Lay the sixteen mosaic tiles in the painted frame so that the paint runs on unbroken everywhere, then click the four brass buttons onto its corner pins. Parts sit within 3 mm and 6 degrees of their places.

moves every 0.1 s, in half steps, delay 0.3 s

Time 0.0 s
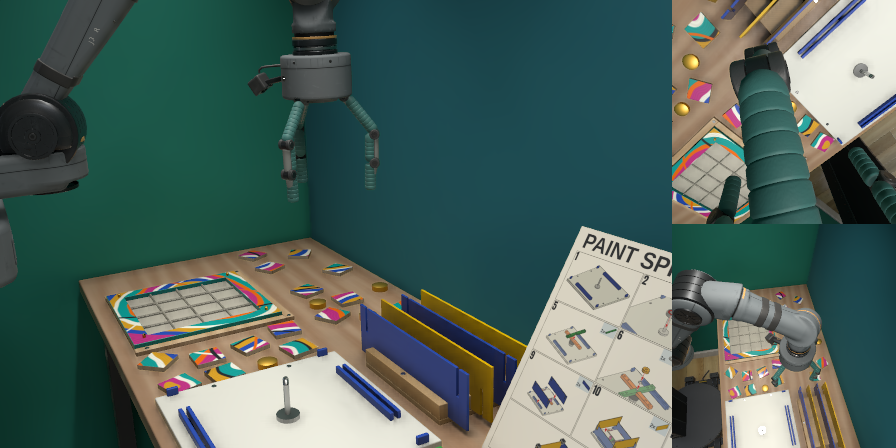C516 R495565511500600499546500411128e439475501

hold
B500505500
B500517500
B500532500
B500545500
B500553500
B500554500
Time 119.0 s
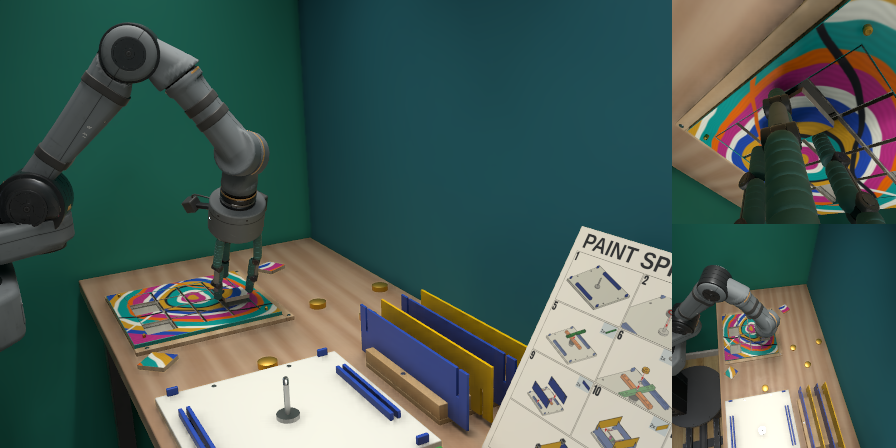C516 R446624577480591536543541420056e421513543

R500502500
R500502500500500500512
hold
hold
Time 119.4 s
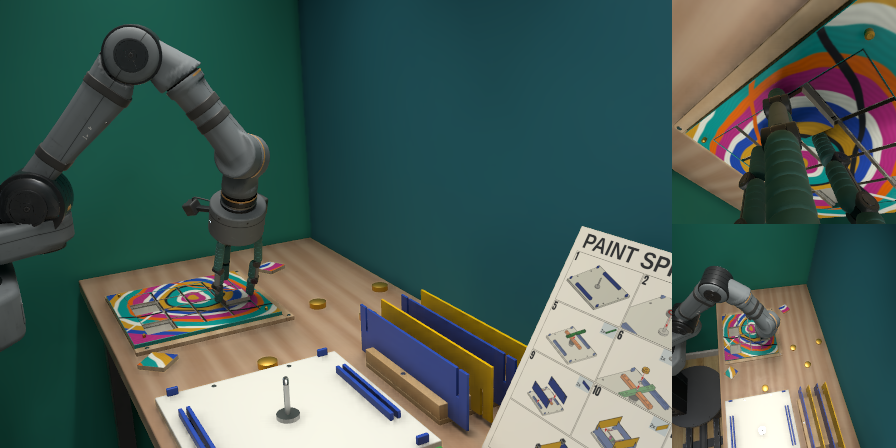C516 R446625577481591536543541420056e422514544

hold
hold
hold
hold
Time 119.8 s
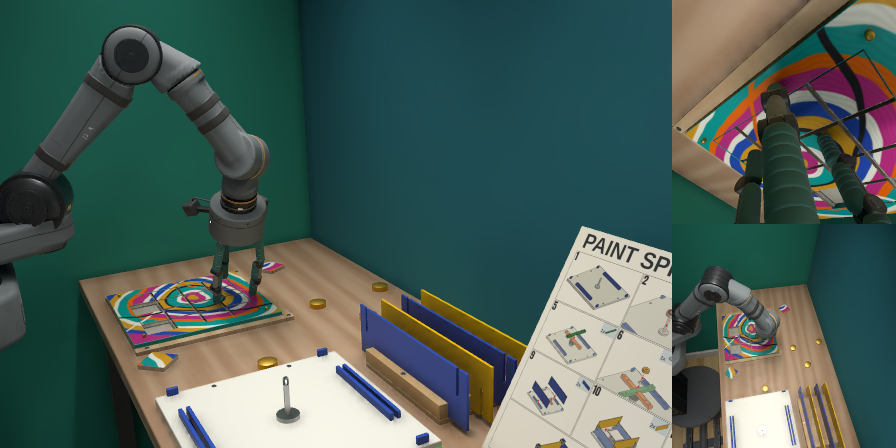C516 R446625577481591536543541420069e422514544

hold
R500494500
R500486500
R502478507
R504474516499496498500
R508476538495490494500
R510478564493484489500
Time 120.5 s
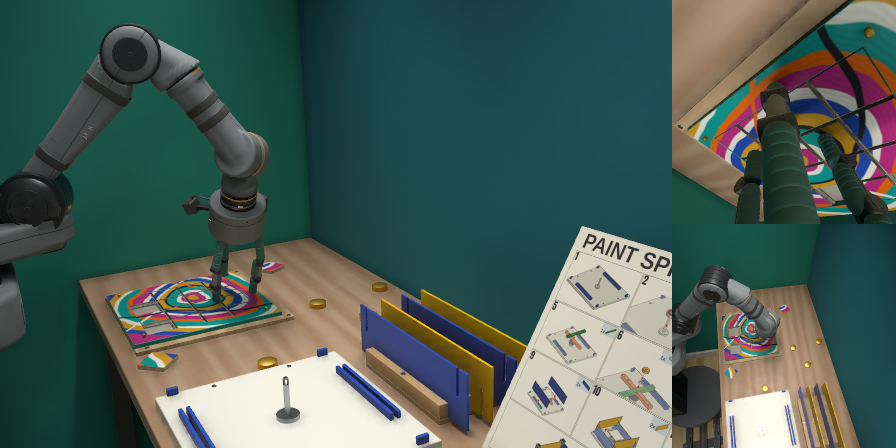C516 R446624577480591536543541420069e421513543

R514486586489480488500
R517494597488476486500
R518502601486474485500
R520506602486474485500
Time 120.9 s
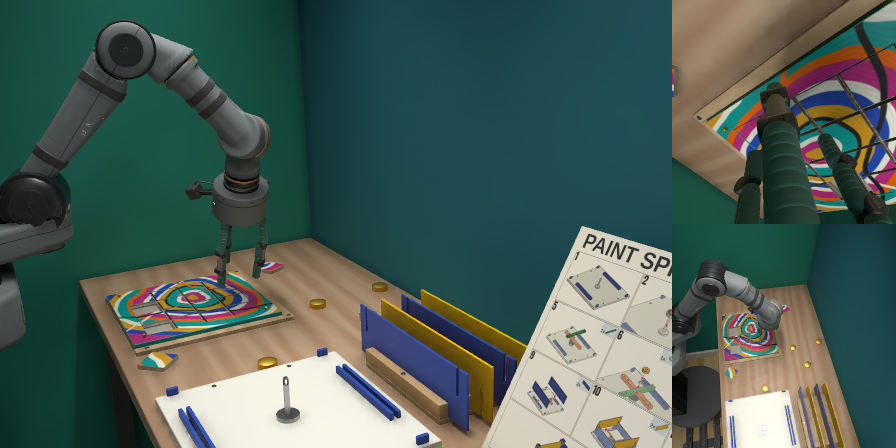C516 R448618587483594530553535422069e417513552

R520510602487474488500
R518514599487474488500
R518518587488478490500
R516520574492482491500
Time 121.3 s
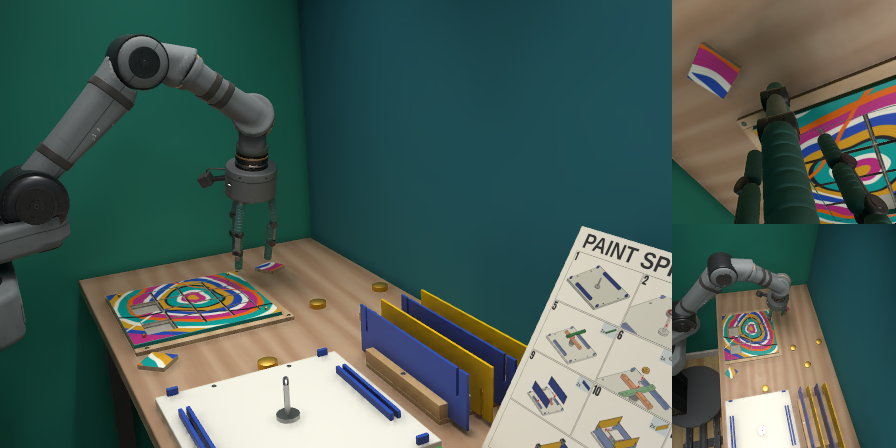C516 R452618606487598518568522430069e417519565

R514520546495488494500
R508518523499494498500
R505510510
hold
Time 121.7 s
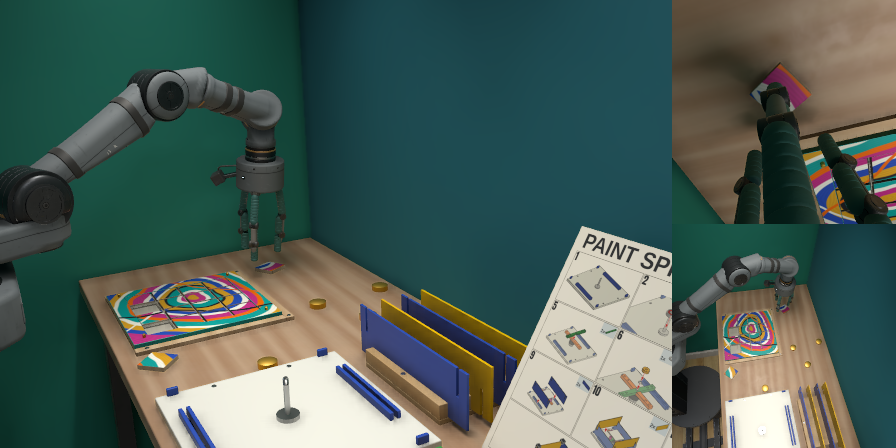C516 R456622625491599506580510441069e420535581

hold
hold
R500500500
R500502500
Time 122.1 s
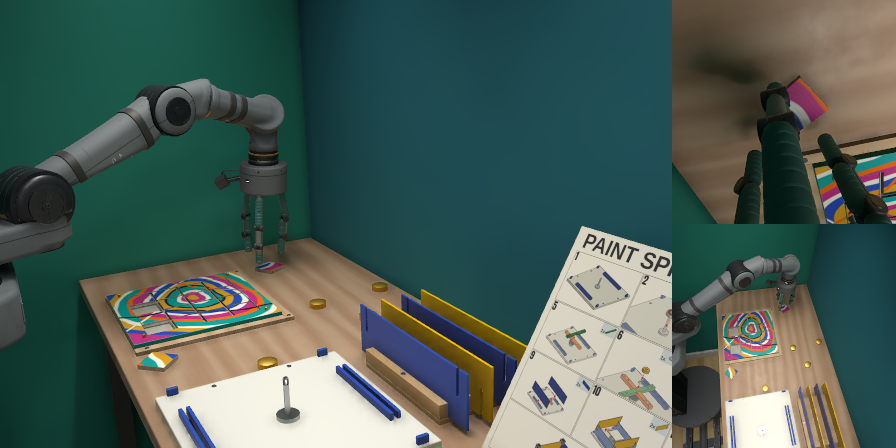C516 R457625629492600505582509443069e421540584

R500510500501498498500
R500518500
R500522500
R502520501
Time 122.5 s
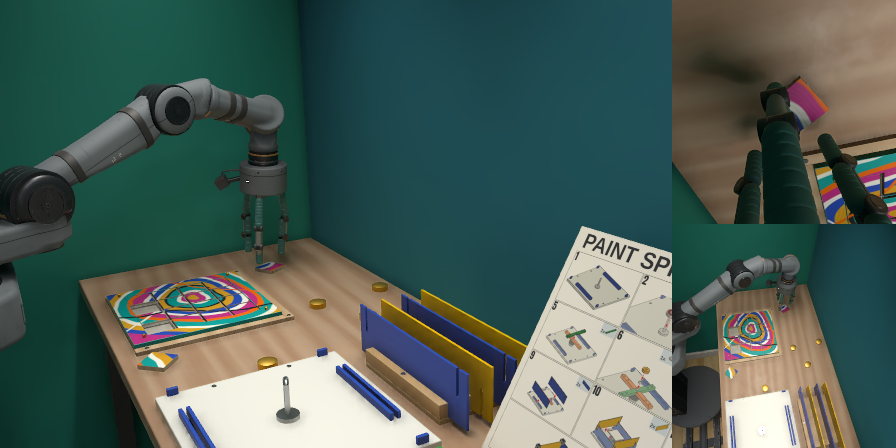C516 R457626629493600505582509443069e421540584

R500514500
R500508500
hold
hold
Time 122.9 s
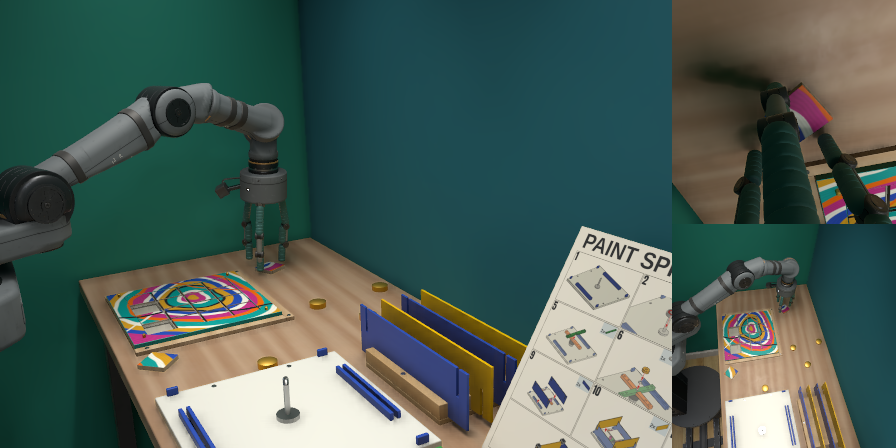C516 R457629629493600505582509444069e421541584

R500500500498500499486
hold
R500500500500500500500
hold
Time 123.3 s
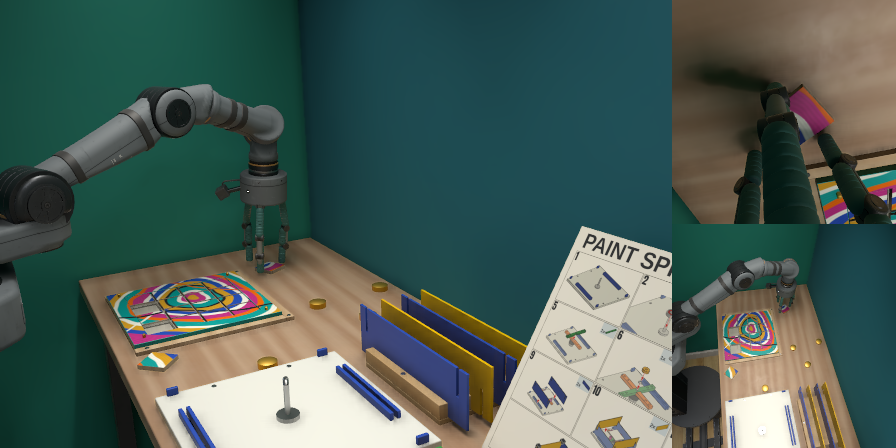C516 R457630628493600505582508444068e421542585

hold
hold
R498494499
R498486499
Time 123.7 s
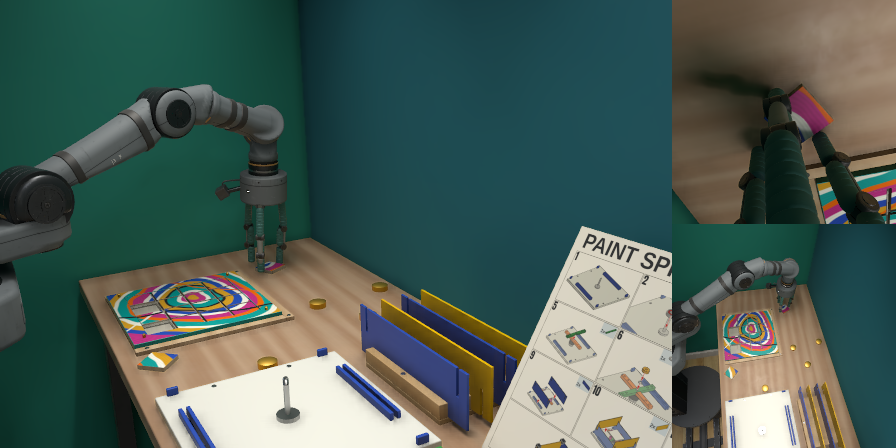C516 R457630628493600505582508444057e421542585

R495478496500504500500
R491474489500512500500
R476466474500530500500
R461460457500550500500
R446460442500566500500e434412462
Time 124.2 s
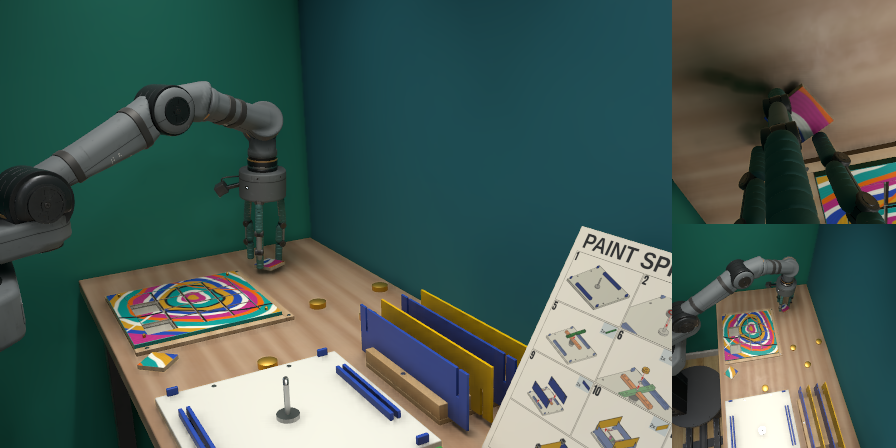C516 R456627628493600505582508443057e421540584

R439466430499576502500e425420457
R435480424498580501500
R436492420498580501500
R437500419498580501500
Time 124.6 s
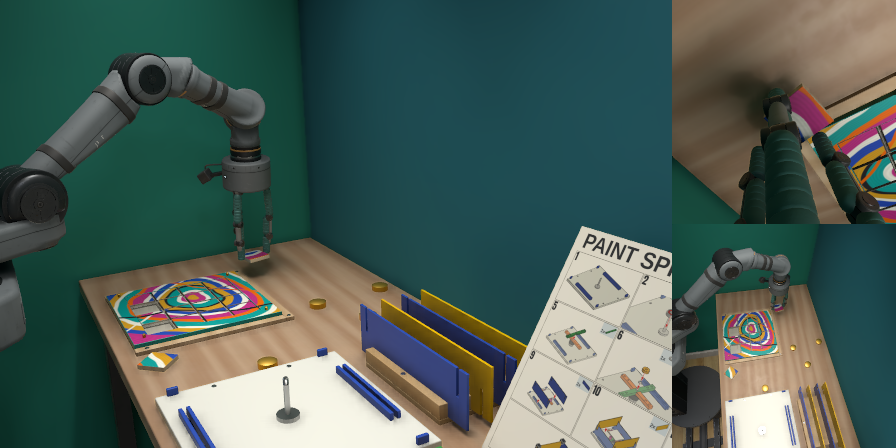C516 R447619618496600508551509414057e407519575

R438502419497580503500
R437506419497582503500
R438510415498582501500
R436512412498580501500
